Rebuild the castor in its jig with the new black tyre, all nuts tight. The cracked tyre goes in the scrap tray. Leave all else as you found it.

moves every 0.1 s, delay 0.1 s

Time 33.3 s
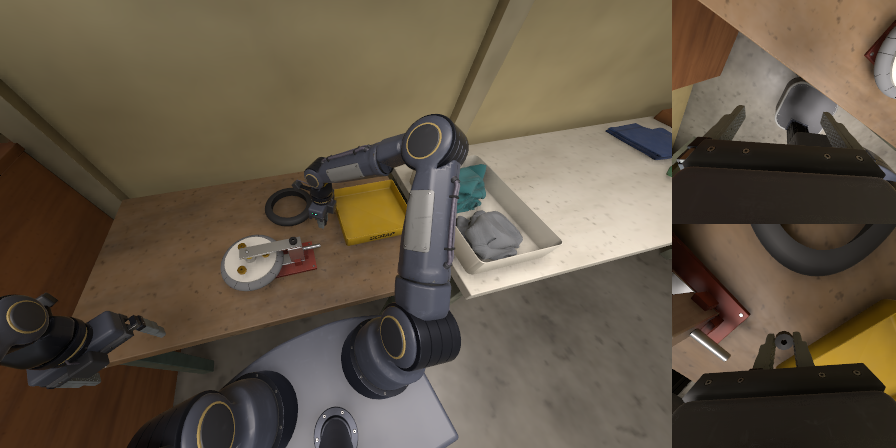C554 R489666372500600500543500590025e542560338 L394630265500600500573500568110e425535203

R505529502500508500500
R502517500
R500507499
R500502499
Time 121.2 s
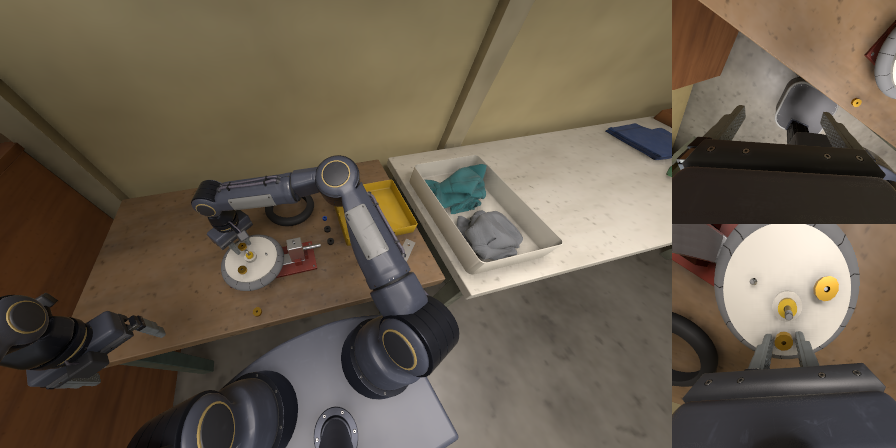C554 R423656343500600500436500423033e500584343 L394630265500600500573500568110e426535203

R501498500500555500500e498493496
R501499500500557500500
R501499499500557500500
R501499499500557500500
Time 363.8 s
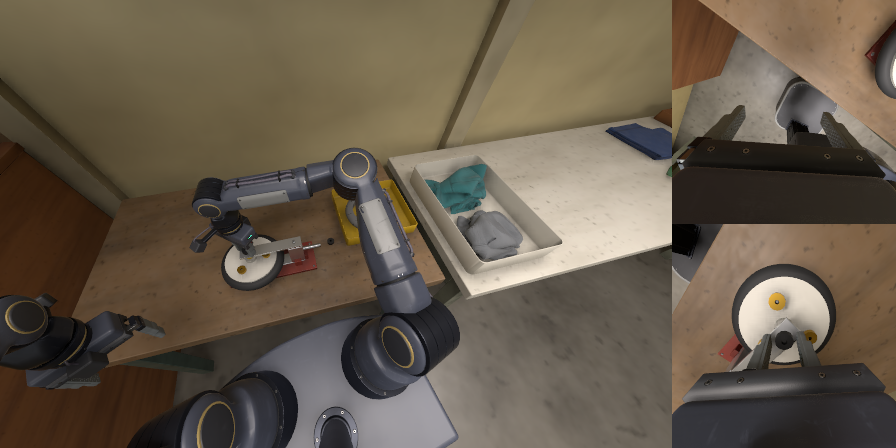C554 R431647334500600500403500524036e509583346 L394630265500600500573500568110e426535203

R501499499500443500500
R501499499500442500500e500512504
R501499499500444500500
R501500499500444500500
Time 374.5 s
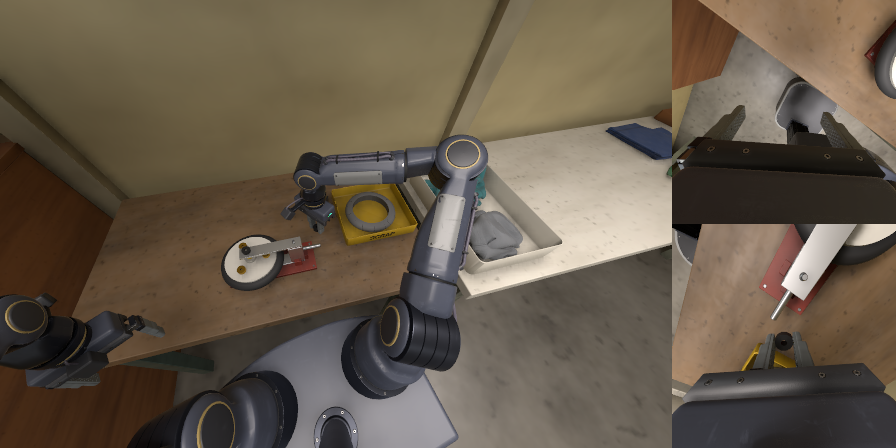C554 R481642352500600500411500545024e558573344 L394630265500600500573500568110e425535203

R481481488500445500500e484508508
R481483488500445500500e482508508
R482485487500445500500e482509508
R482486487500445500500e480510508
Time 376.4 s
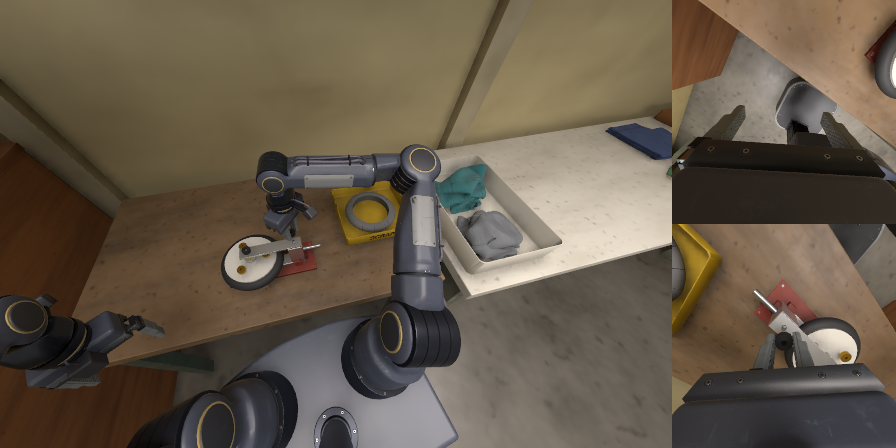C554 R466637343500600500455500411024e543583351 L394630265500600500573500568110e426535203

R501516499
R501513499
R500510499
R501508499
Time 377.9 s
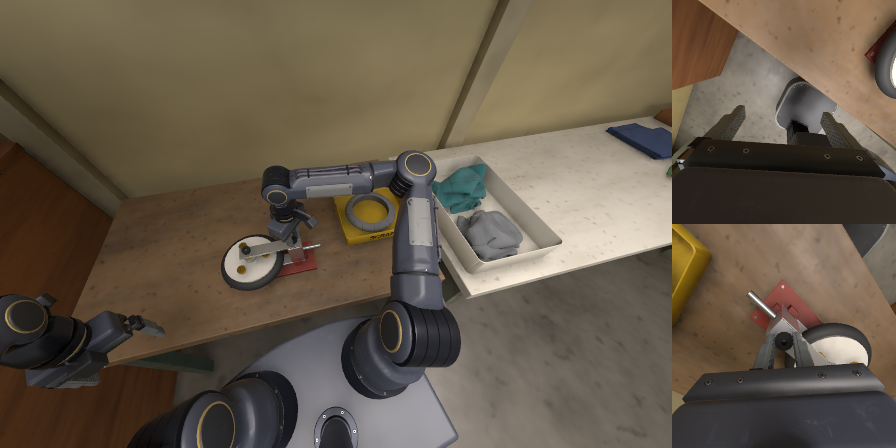C554 R466646343500600500454500411024e543588353 L394630265500600500573500568110e425535203

R501501499500516500500
R501501499500533500500e500493498
R501501499501548500500e500490497
R501502500501557500500
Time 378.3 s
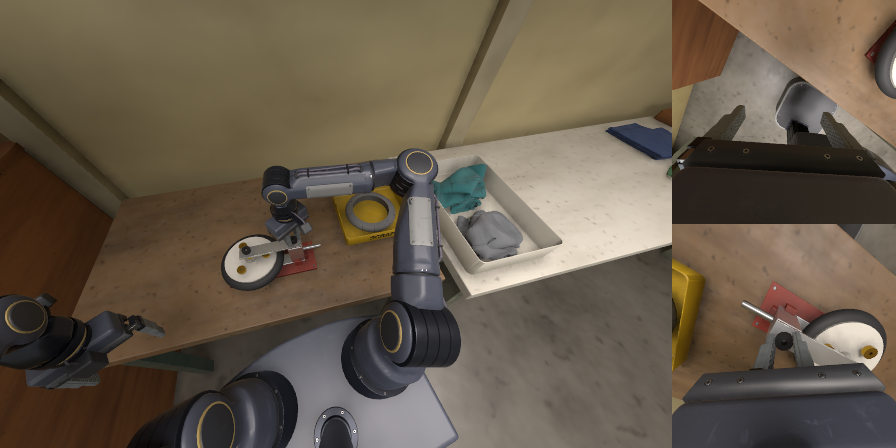C554 R466646343500600500427500432024e543586352 L394630265500600500573500568110e426535203

R501502500500557500500e500488496
R501502500500558500500
R501502500500558500500e499487495
R501502500500559500500
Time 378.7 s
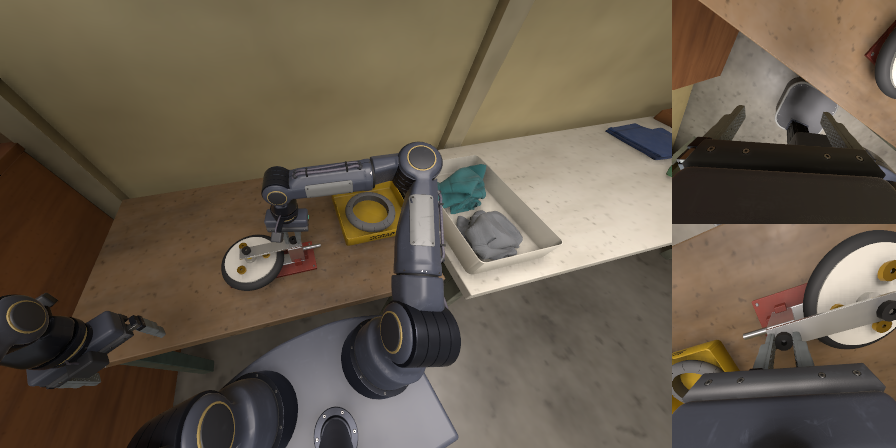C554 R465646343500600500402500518024e543579350 L394630265500600500573500568110e425535203

R501502500500558500500e498487494
R502502500500558500500
R502501500500559500500e498487494
R502501499500558500500
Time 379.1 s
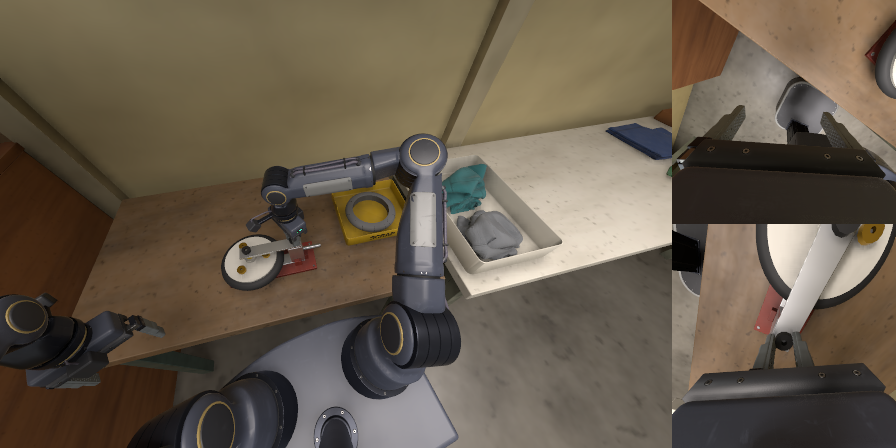C554 R465646343499600500439500579024e543574347 L394630265500600500573500568110e426535203

R502501499500559500500
R502502499500558500500e496486492
R502502499500559500500
R502502499500559500500e496487492
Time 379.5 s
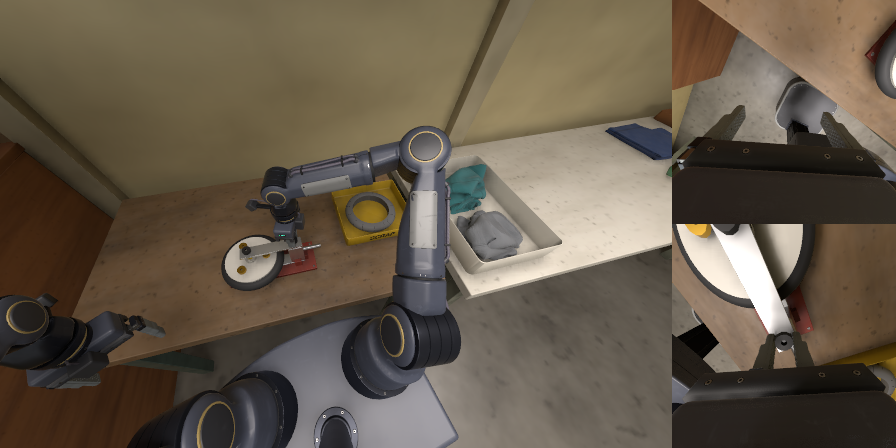C554 R465646343499600500528500596024e541567343 L394630264500600500573500568110e426535203

R502502499500559500500
R502502499500559500500
R502502498500559500500e494486490
R502502498500559500500
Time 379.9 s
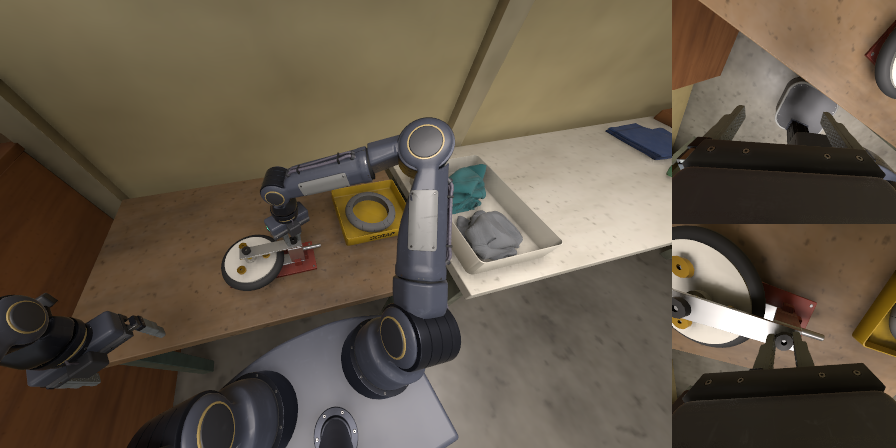C554 R465646343500600501590500543024e539560339 L394630265500600500573500568110e426535203

R502502498499558500500
R502502498499558500500e493488490
R501501498500558500500
R501501498500558500500e493489490
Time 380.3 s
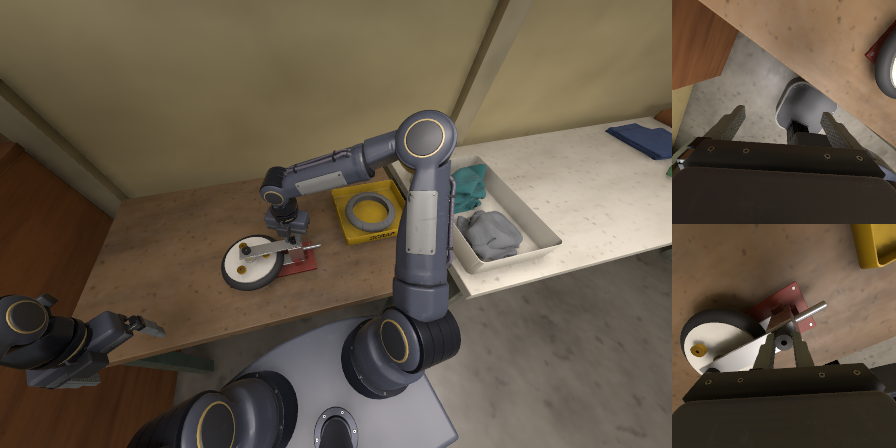C554 R466646343500600501592500462024e536555334 L394630265500600500573500568110e426535203

R501501498500555500500
R501501498500535500500
hold
hold
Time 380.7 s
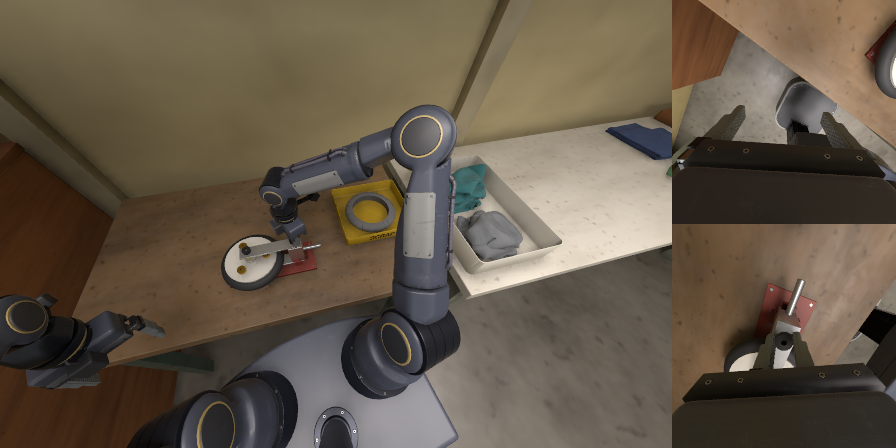C554 R466646343500600501561500421024e534552331 L394630265500600500573500568110e426535203

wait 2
R501501498499500500512
R501501498499498500500
R501501498500492500500
R501501498500483500500
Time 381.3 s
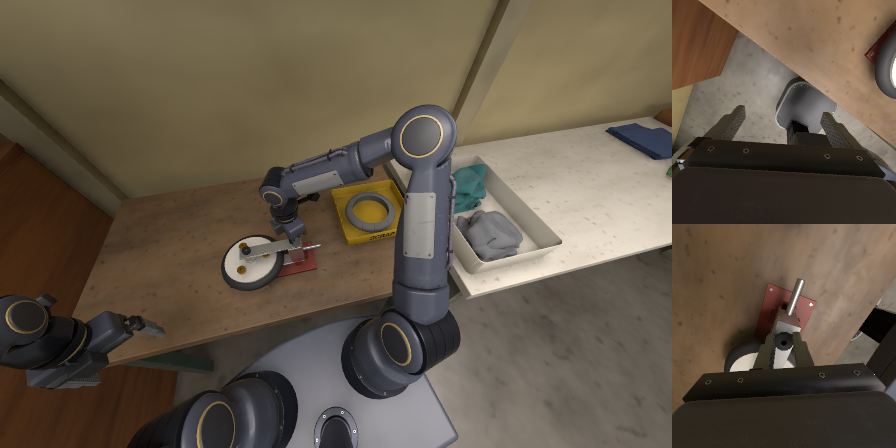C554 R466646343500600501565500424036e534552331 L394630265500600500573500568110e426535203

R500500500500467500500e505509509
R500499500499452500500
R501499500499445500500
R501499499500442500500e507514511
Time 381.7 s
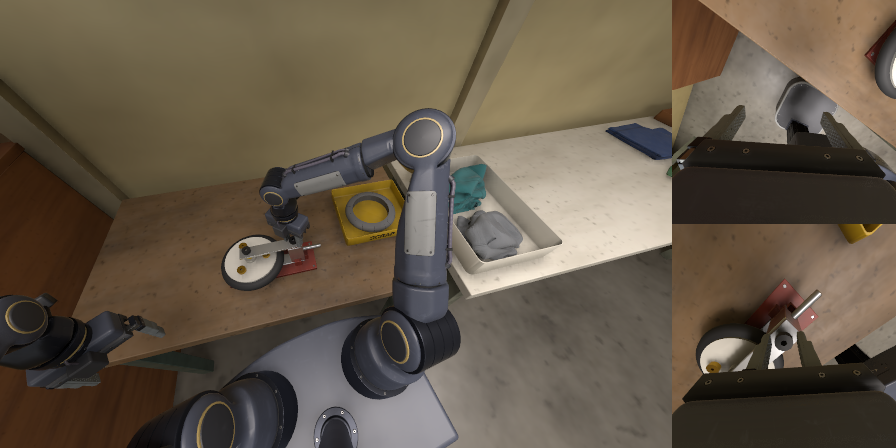C554 R465646343500600500594500466036e536555334 L394630265500600500573500568110e426535203

R501500499501443500500
R501500499500443500500e506515512
R501499499500442500500
R500499500500443500500e505515511
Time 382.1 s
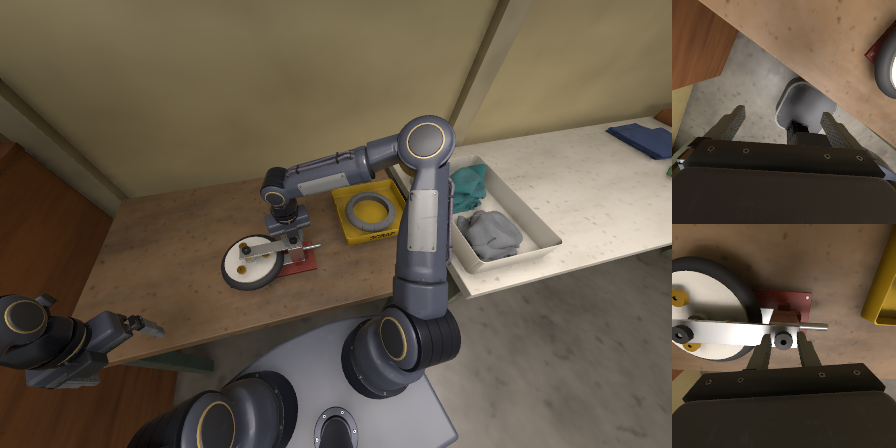C554 R466646343500600500583500556036e540562340 L394630265500600500573500568110e426535203

R500500499500443500500
R501500500500442500500e504517511
R501499499500443500500
R501499499500442500500e504516509
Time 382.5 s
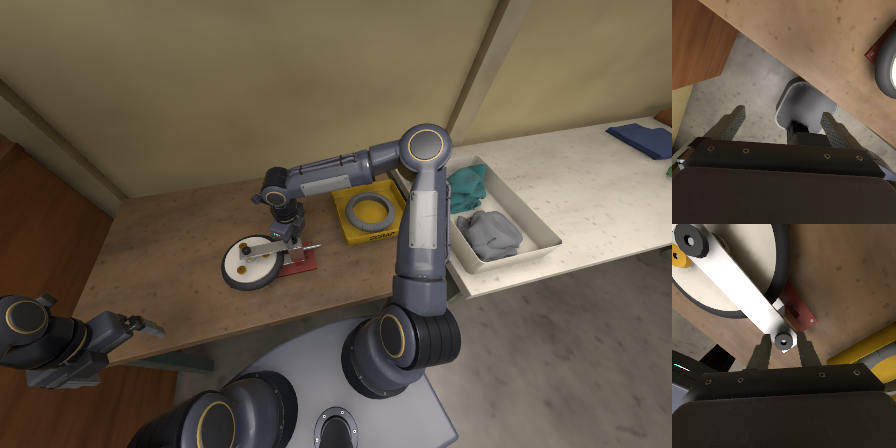C554 R466647343500600500525500597036e541567343 L394630265500600500573500568110e426535203

R500499499501442500500
R501500500501443500500e502516508
R500499499500443500500
R501500499500443500500e502517508
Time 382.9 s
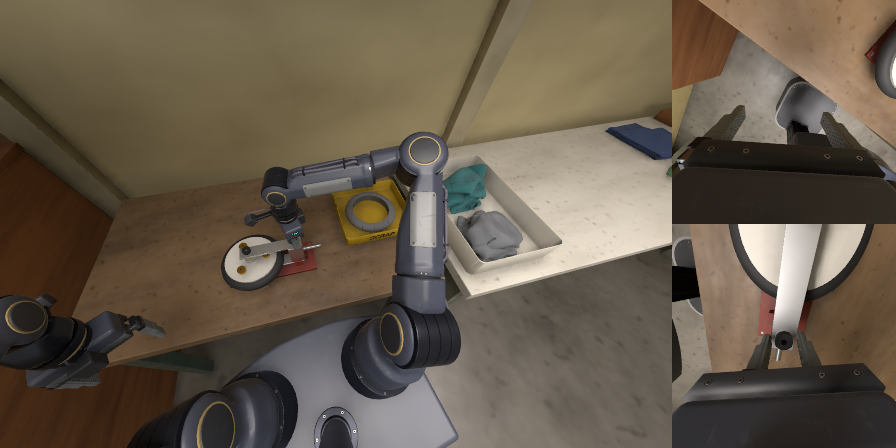C554 R466646343500600500436500577036e543575347 L394630264500600500573500568110e426535203

R500499499500442500500
R501499499500442500500e501516507
R501499500500443500500
R501500500500442500500e501514505
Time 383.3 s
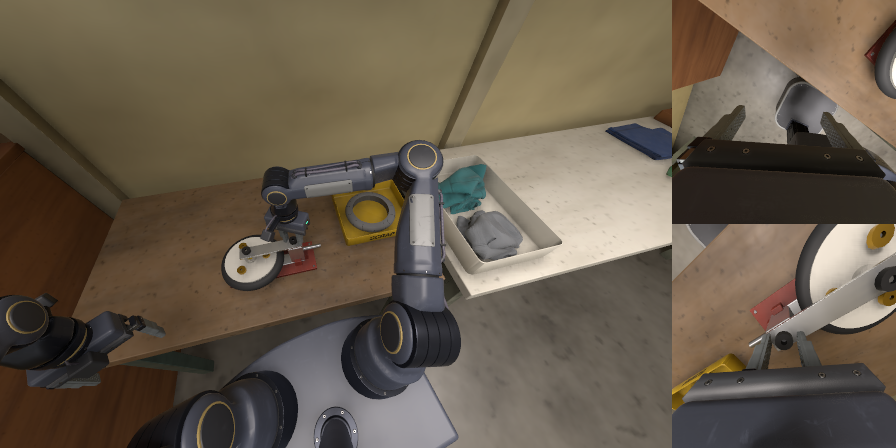C554 R466646343500600500400500504036e543581350 L394630265500600500573500568110e426535203

R500500500501442500500e500515505
R501500499500443500500
R501499499500443500500e501515505
R501499499500446500500
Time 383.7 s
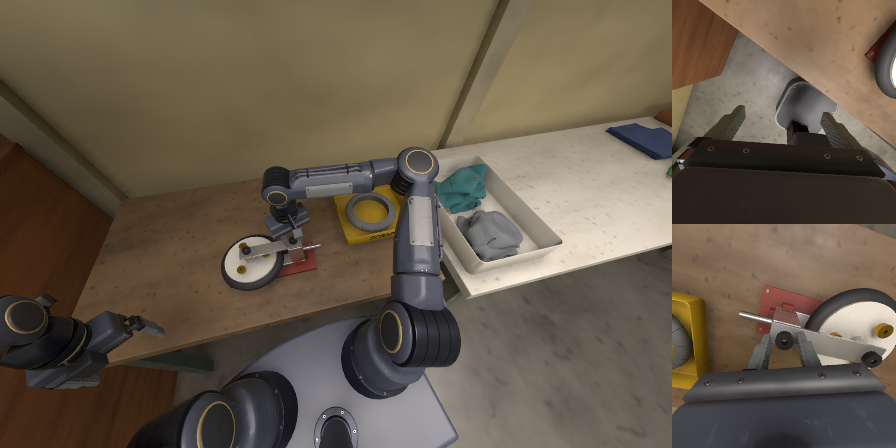C554 R466646343500600500431500428036e543587352 L394630265500600500573500568110e426535203

R500499499500466500500
hold
hold
R501500499500500500500
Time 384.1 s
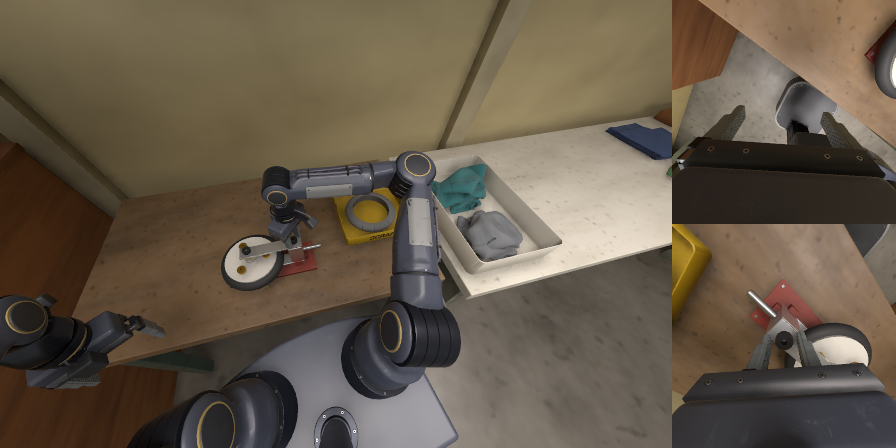C554 R466646343500600500456500410036e543589353 L394630264500600500573500568110e426535203

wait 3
R501499500500501500464
R501499500500503500500
R501499499501508500500
R500499499501516500500
R500499499500533501500e500494498
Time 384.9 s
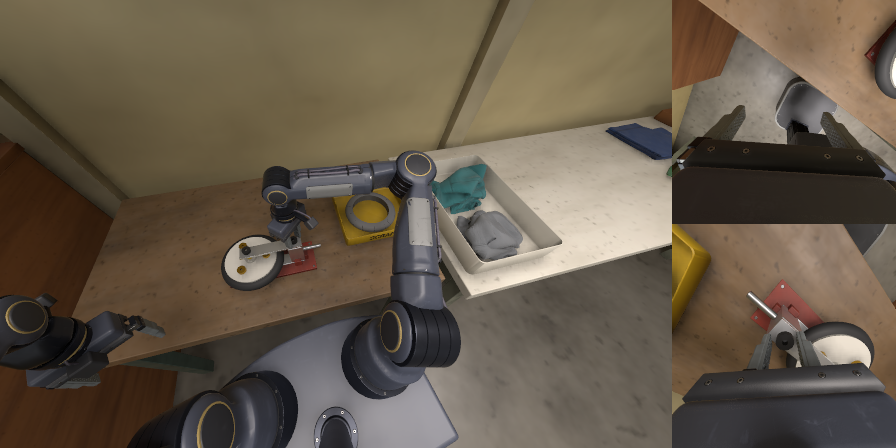C554 R466646343500600500448500415025e543587352 L394630264500600500573500568110e426535203

R500499500500548501500
R501499500500556500500e500488496
R501499500500557500500
R501499500500557500500e500488496
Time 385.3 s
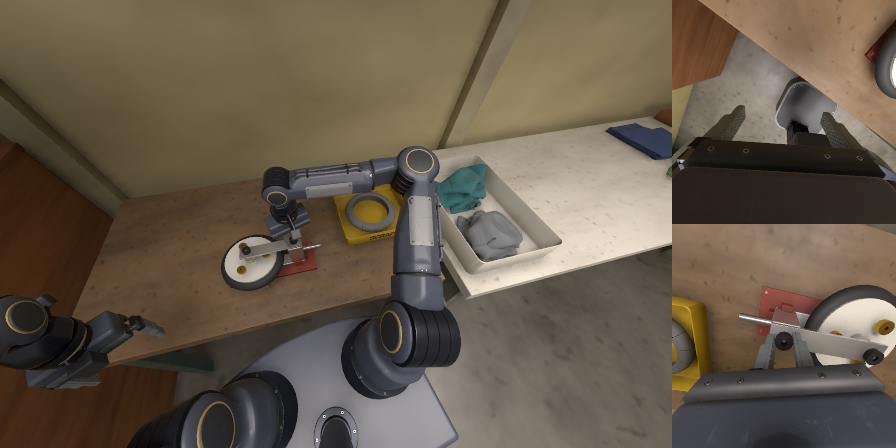C554 R466646343500600500406500467024e543582351 L394630265500600500573500568110e426535203

R501499500500558500500
R501499500500558500500e499487495
R501499500500557500500
R501499500500558500500e499486493
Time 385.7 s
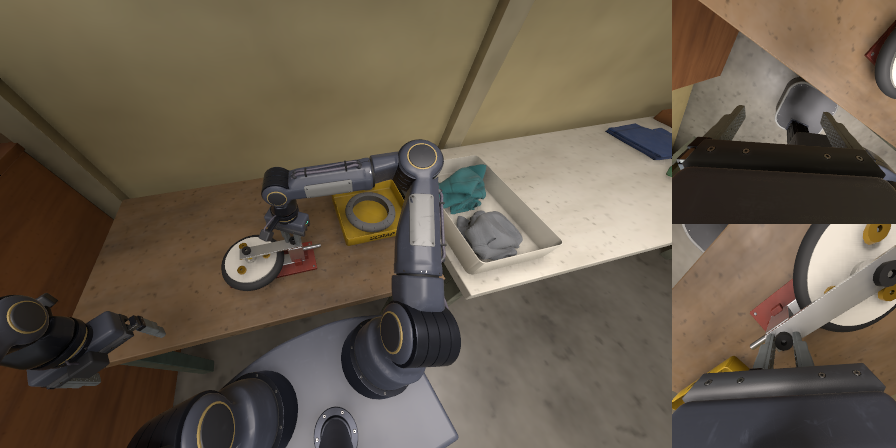C554 R465647343500600500408500539024e543579349 L394630265500600500573500568110e426535203

R501499500500558500500
R501499500500557500500e498485493
R501499500500556500500
R502499500500558500500e497485492
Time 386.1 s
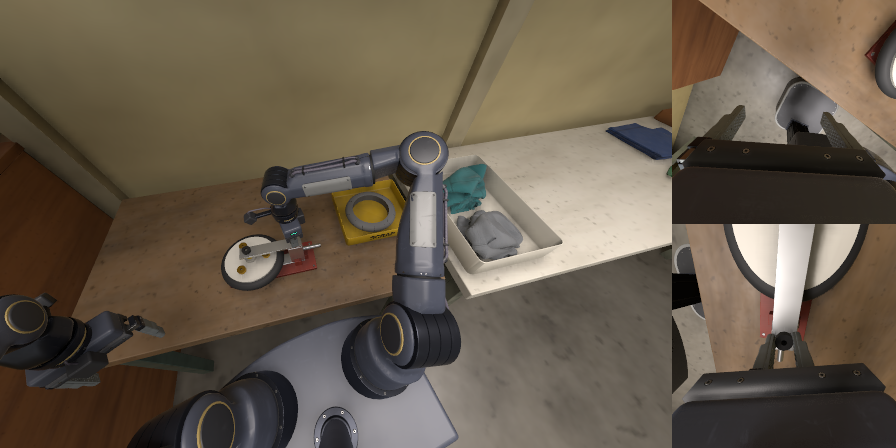C554 R465646343500600500467500594024e542572346 L394630265500600500573500568110e426535203

R502499500500557500500
R502499500500558500500e496486491
R502499499500558500500
R501499499500559500500e495486490
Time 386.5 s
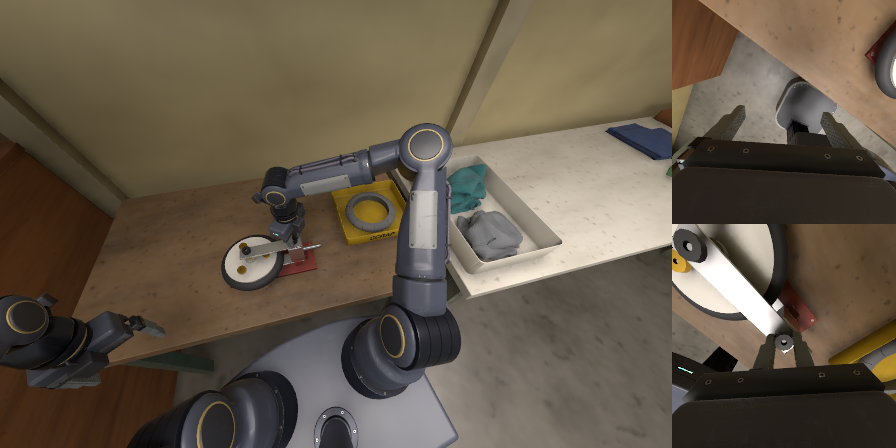C554 R465646343500600500557500582024e540564341 L394630265500600500573500568110e426535203

R501499499500557500500
R501499499500557500500
R501499499500557500500e494487490
R501499499500557500500
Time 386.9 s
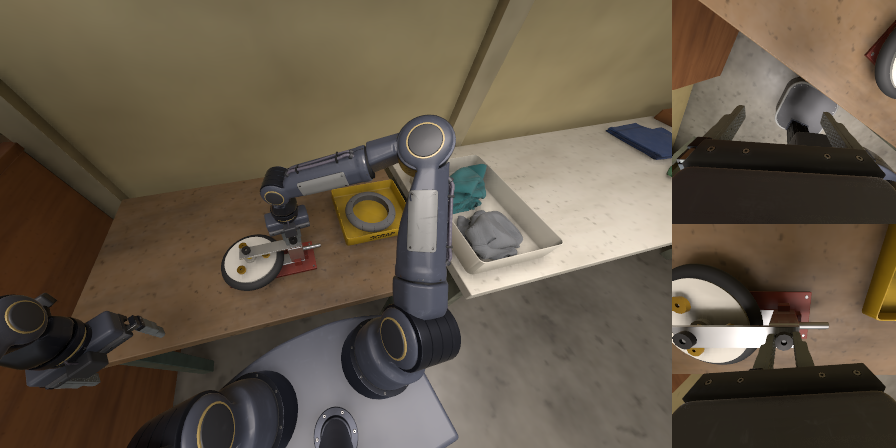C554 R465646343500600500599500512024e538558337 L394630265500600500573500568110e426535203

R501499499500557500500
R501499499500557500500e493489490
R501499499500553500500
R501499499500534500500
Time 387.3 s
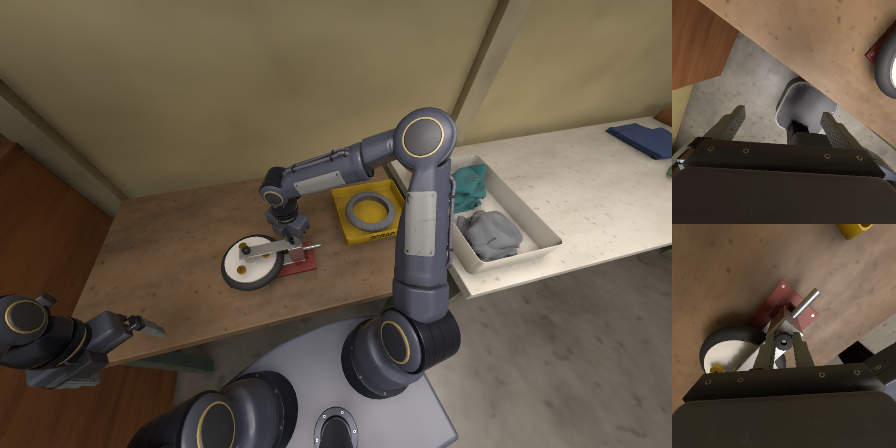C554 R466646343500600500576500435024e535553332 L394630265500600500573500568110e426535203

R501499499500514500500
hold
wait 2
R501499499500499500512
R501499499500497500500
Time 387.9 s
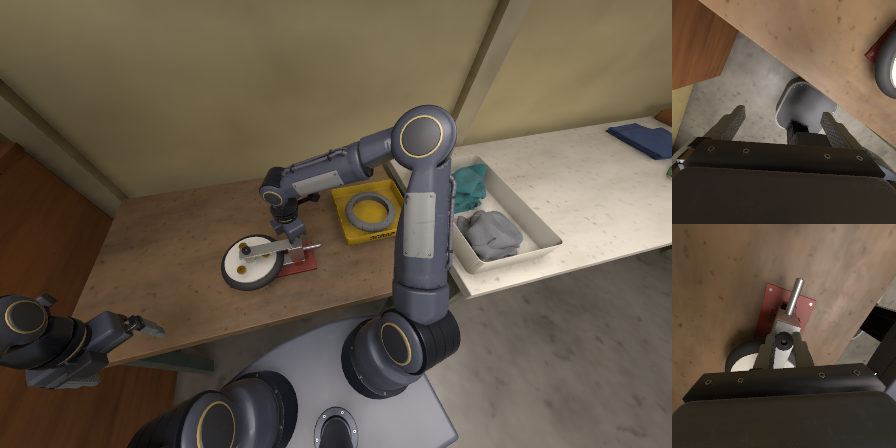C554 R466646343500600500561500421024e534552331 L394630264500600500573500568110e426535203

R500499499500491500500
R500499499500483500500
R501499500500468500500e505508509
R501500500500453500500
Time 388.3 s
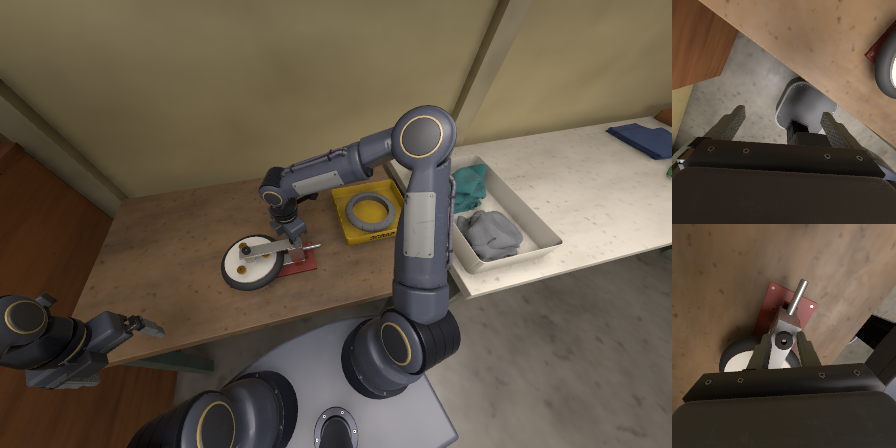C554 R465646343500600500571500429036e535552332 L394630265500600500573500568110e426535203

R501500500500444500500
R501500499500443500500e507515511
R501500499500442500500
R501500499500443500500e506516512
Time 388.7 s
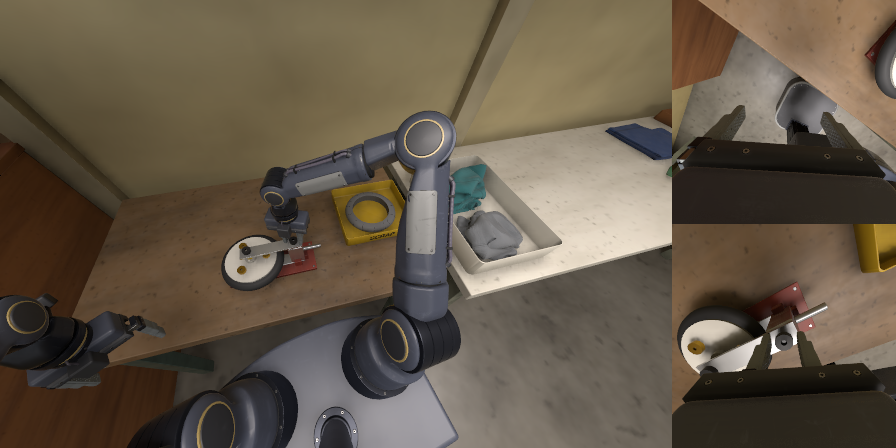C554 R466646343500600500600500507036e539559338 L394630264500600500573500568110e426535203

R500499499500442500500
R500499499500441500500
R501499500500443500500e505516510
R501499500500443500500
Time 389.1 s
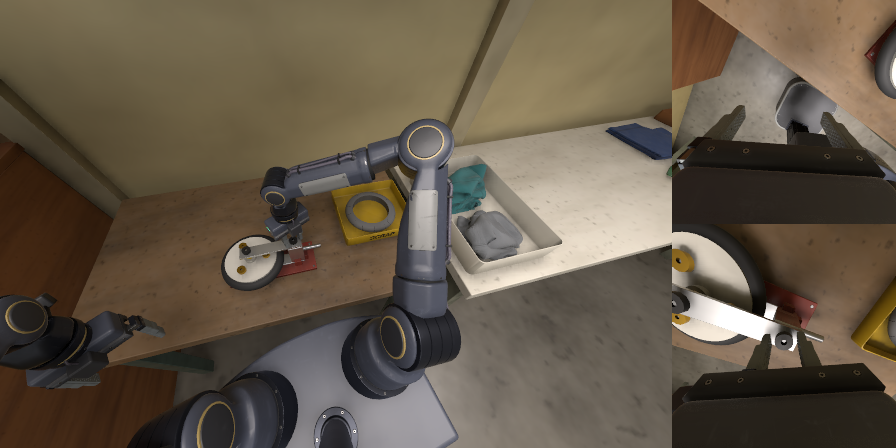C554 R465646343500600500562500579036e541565342 L394630265500600500573500568110e426535203

R501500499500442500500e504517510
R501500499501444500500
R501500499501443500500e503516509
R501499499500442500500
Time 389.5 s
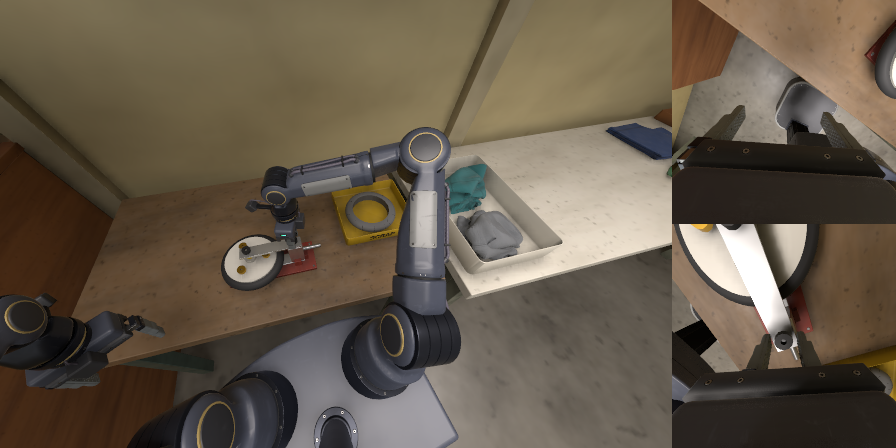C554 R466646343500600500483500599036e542572346 L394630265500600500573500568110e426535203

R500499499500442500500e502516508
R500500500500443500500
R500500499500442500500e501516507
R501499499500443500500
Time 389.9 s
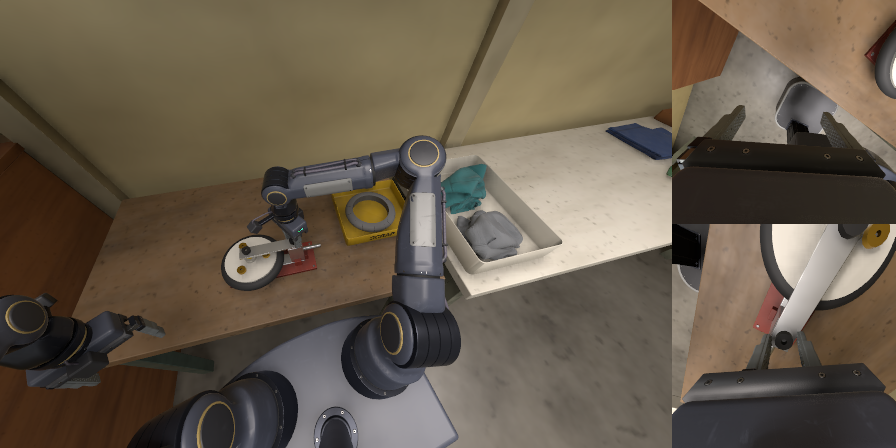C554 R465646343500600500421500561036e543577348 L394630264500600500573500568110e426535203

R501500499501442500500e501515506
R501500499501443500500
R500500500500442500500e500516506
R501499500500443500500
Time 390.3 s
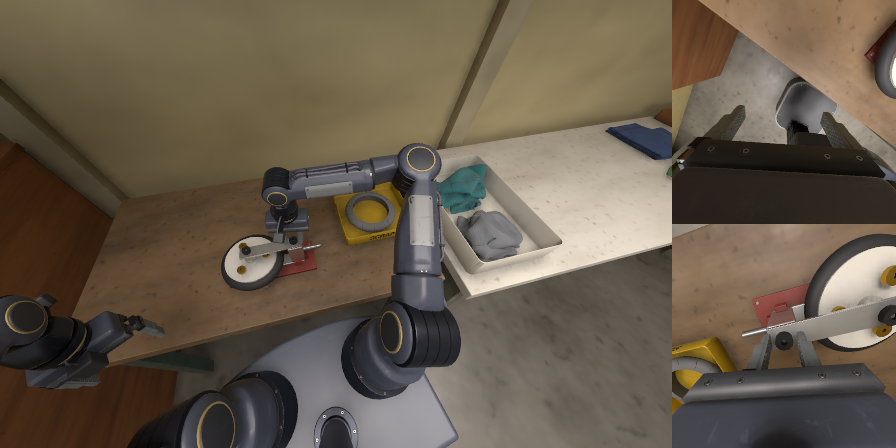C554 R466646343500600500404500472036e543584351 L394630265500600500573500568110e426535203

R501499499500443500500e500513504
R501499499500447500500
R500500499500465500500
R500500499500487500500e500506502
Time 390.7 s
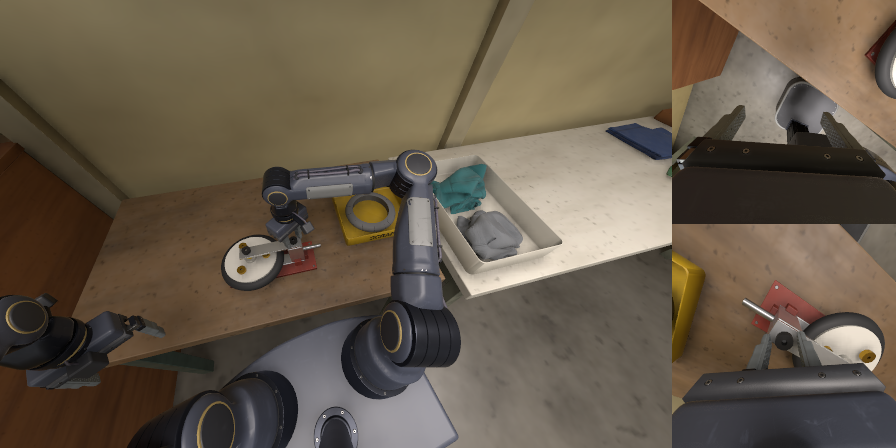C554 R466646343500600500446500416036e543588352 L394630264500600500573500568110e426535203

hold
hold
R501499500
hold
hold
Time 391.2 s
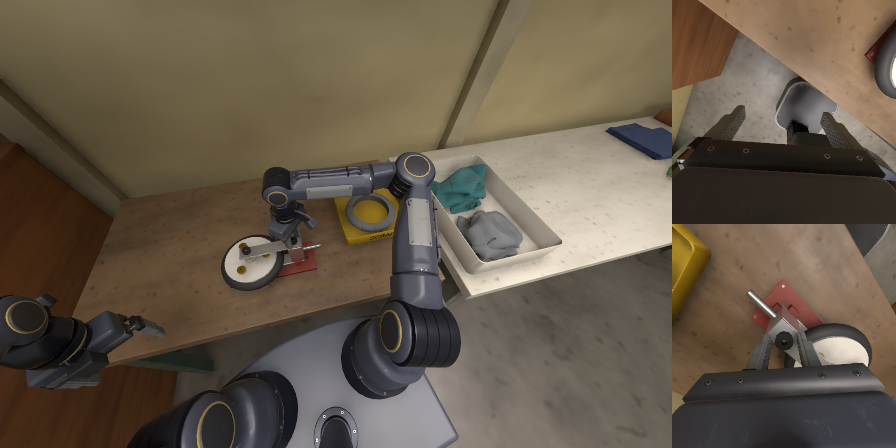C554 R466646343500600500456500410036e543589353 L394630264500600500573500568110e426535203

hold
R501499499500501500464
R501499499500503500500
R501500499500508500500
R500500499500516500500
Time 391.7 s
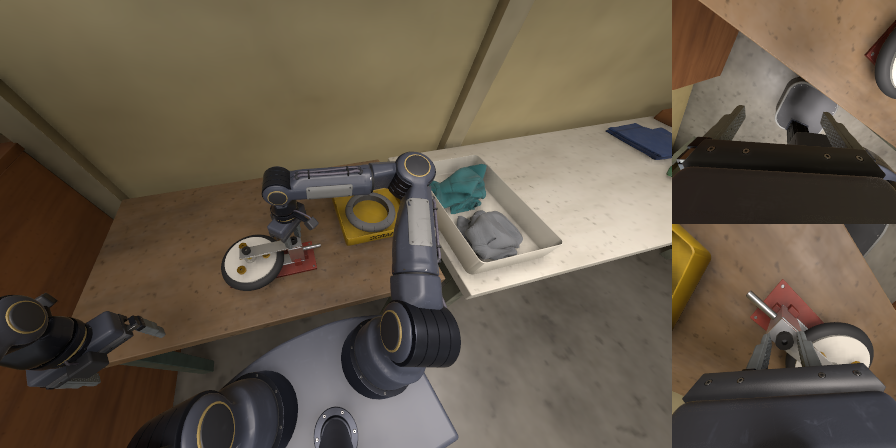C554 R466646343500600500450500413036e543589353 L394630264500600500573500568110e426535203

R500499499500532500500e500493498
R500499500501548500500
R501499500501557500500e501487496
R501499500501558500500
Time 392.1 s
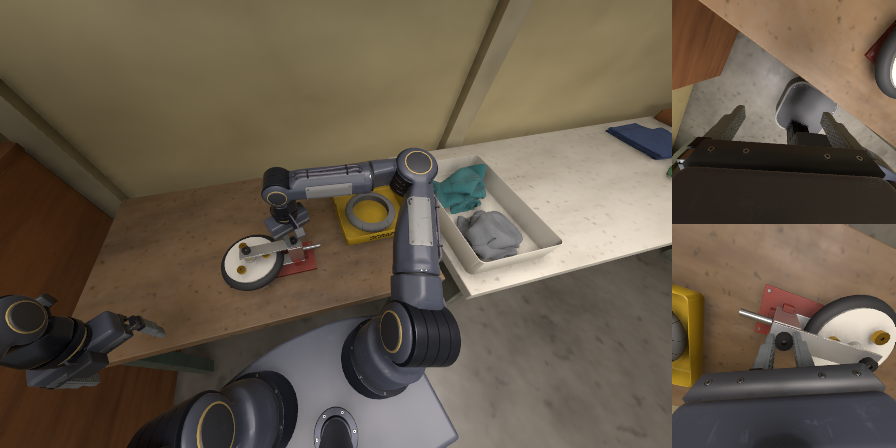C554 R465647343500600500414500448025e543586352 L394630265500600500573500568110e426535203

R501499500500557500500e500487495
R501499500500557500500
R501499500501557500500e499487495
R501499500500557500500
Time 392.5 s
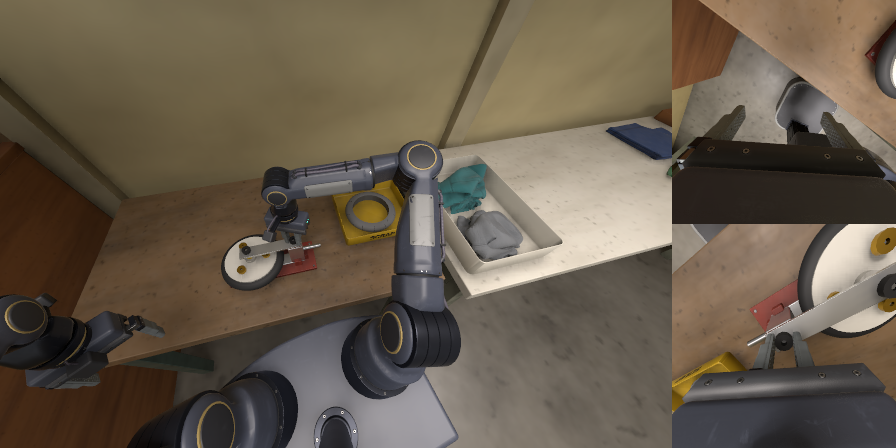C554 R465646343500600500404500529025e543580350 L394630265500600500573500568110e426535203

R501499500500557500500e499485494
R501499500500559500500
R501499500500558500500e498485493
R501499500500557500500
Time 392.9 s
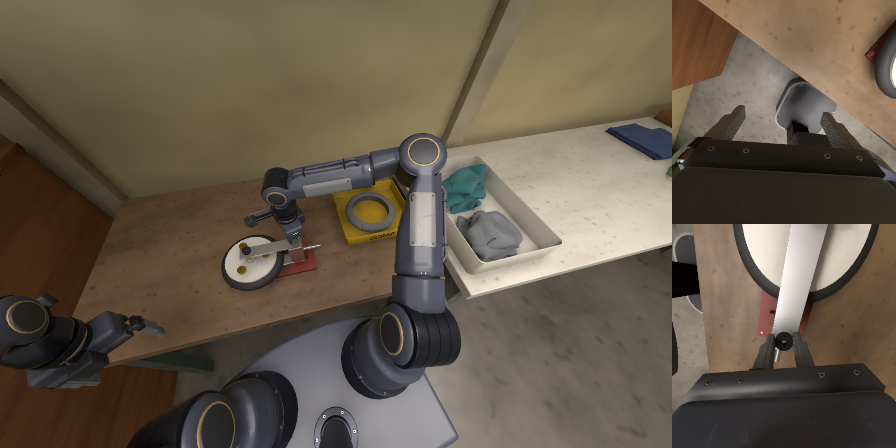C554 R465647343500600500467500594025e542573347 L394630265500600500573500568110e426535203

R502499500500558500500e497486492
R502499500500557500500
R502499500500557500500e496486491
R502499499500557500500
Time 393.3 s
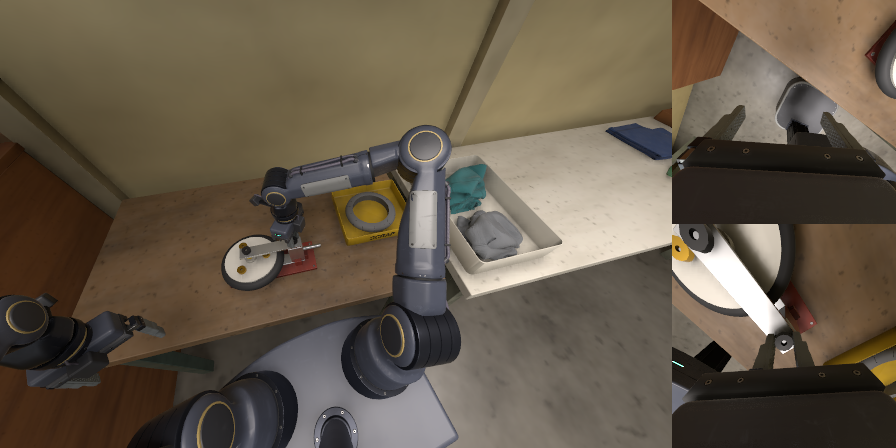C554 R465647343500600500548500588025e541566343 L394630265500600500573500568110e426535203

R501499499500558500500e495486491
R501499499500558500500
R501499499500558500500
R501499499500558500500e494486490
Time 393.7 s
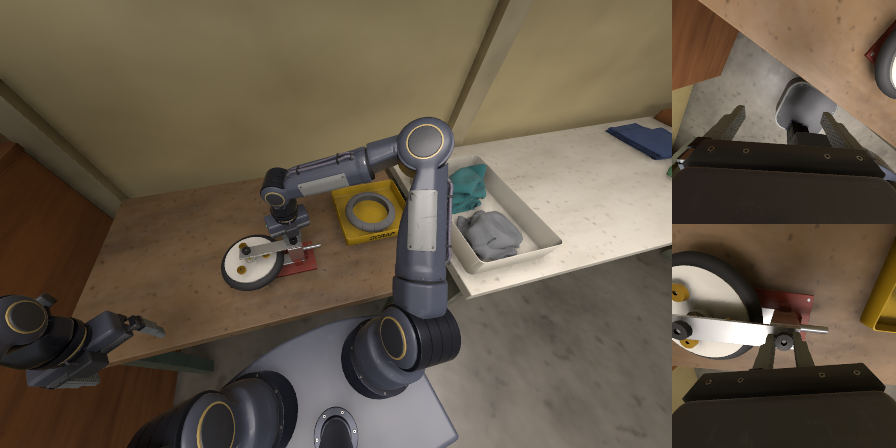C554 R465647343500600500598500522025e538560338 L394630265500600500573500568110e426535203

R501499499500557500500
R501499499500558500500
R501499499500557500500e494489489
R501499499500553500500
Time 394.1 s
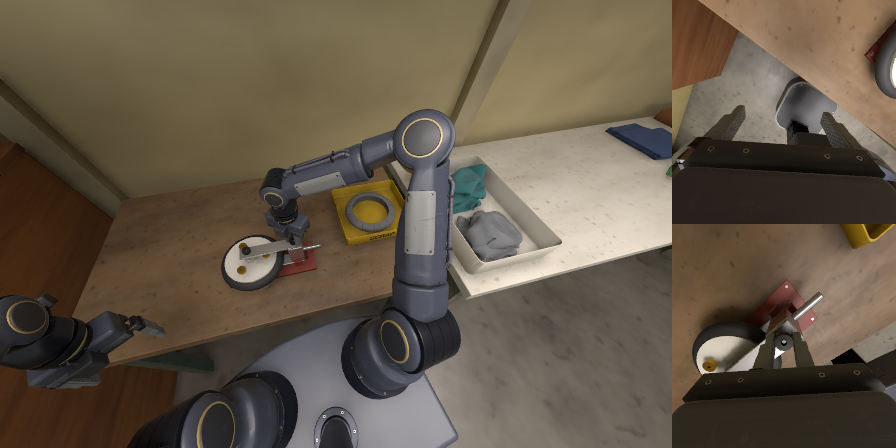C554 R466647343500600500582500442025e536554334 L394630264500600500573500568110e426535203

R501499499500534500500
hold
hold
hold
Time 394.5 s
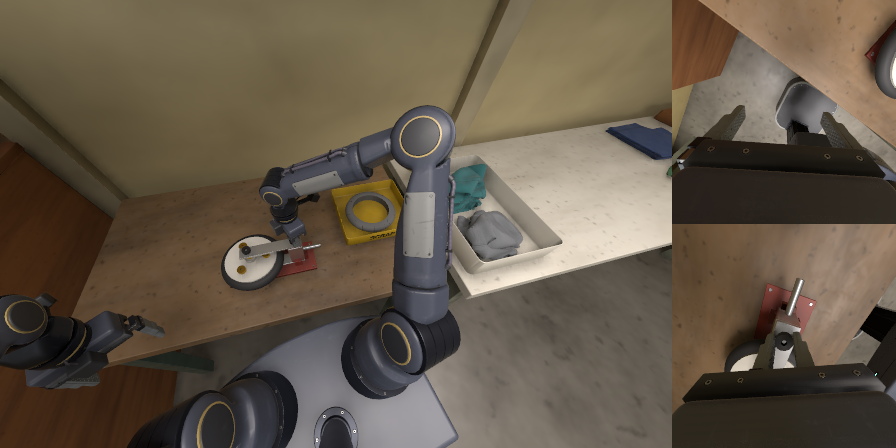C554 R466647343500600500561500421025e534552332 L394630265500600500573500568110e426535203

hold
R501499499500499500511
R501499499500497500500
R501499499500492500500
R501499499500484500500
R500499499500467500500e505508509
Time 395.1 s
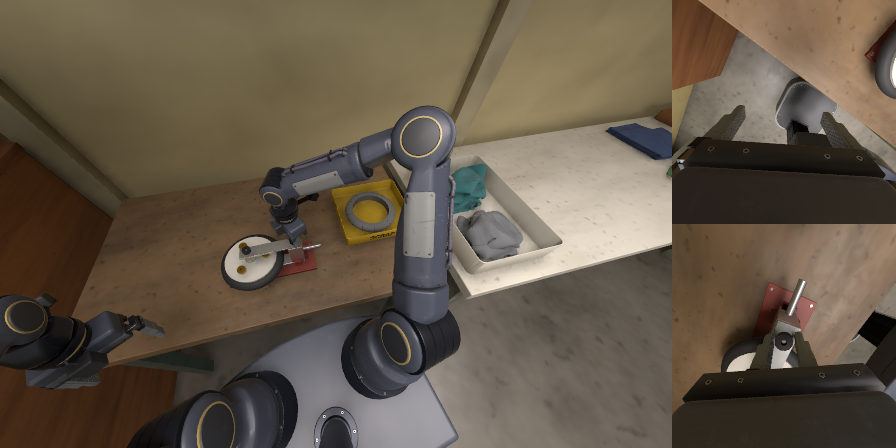C554 R466647343500600500570500429036e535553332 L394630265500600500573500568110e426535203

R500499500500452500500
R501499500500445500500
R501500499500443500500e508515512
R501500499500442500500
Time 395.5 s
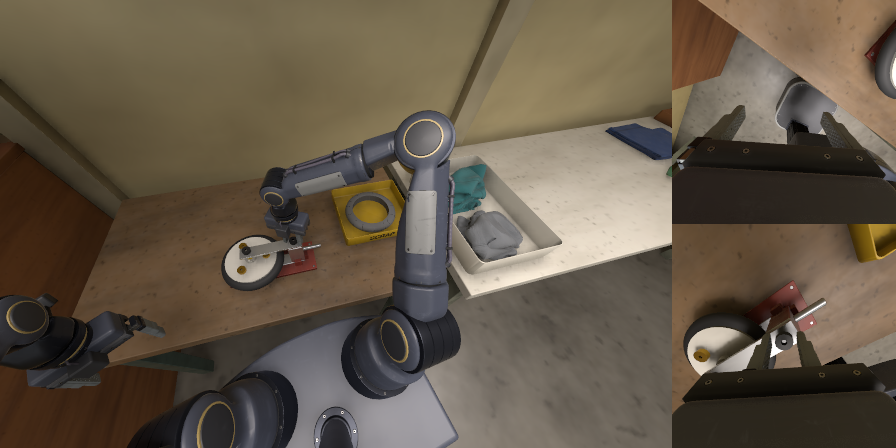C554 R466647343500600500600500496036e538558337 L394630265500600500573500568110e426535203

R501500500500442500500
R501499500500443500500e505515510
R501499499500442500500
R501499499500443500500e505516511
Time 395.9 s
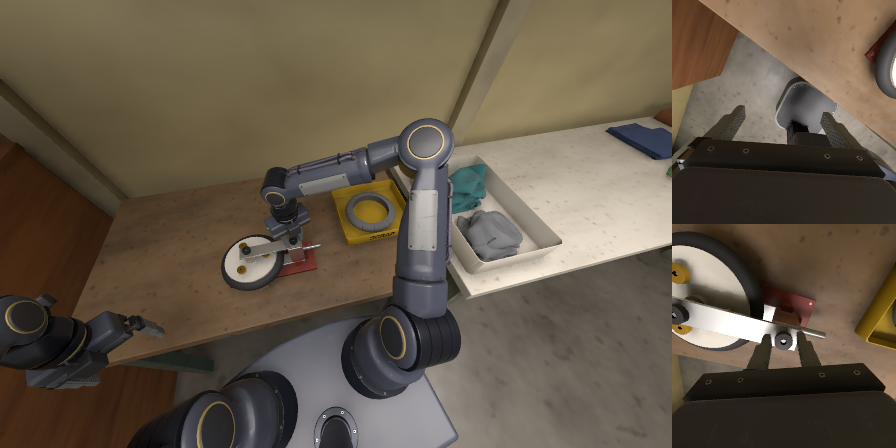C554 R466646343500600500569500572036e540564341 L394630264500600500573500568110e426535203

R501499499500443500500
R500500500500443500500e503516510
R500500500500442500500
R501500499501443500500e502516508
